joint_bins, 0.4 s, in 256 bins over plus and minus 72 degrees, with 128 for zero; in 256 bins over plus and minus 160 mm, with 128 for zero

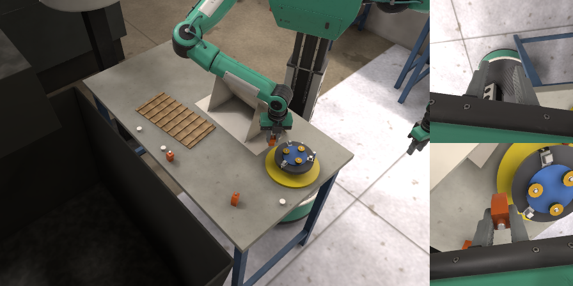R joints 72 15 -106 99 -111 74 63, 463 23 1021, 0 0 -100, -46 89 0, 21. L joints -4 99 -52 121 61 -39 -90, 270 517 1006, 0 0 -100, 75 -66 0, 35. Torso joints 907. Base. Camera 1337 211 2023, -58 -29 -76, -44 90 -1

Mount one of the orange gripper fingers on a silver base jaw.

127 116 126 134 125 133 132 1 128 128 128 128 128 128 128 82 128 128 128 128
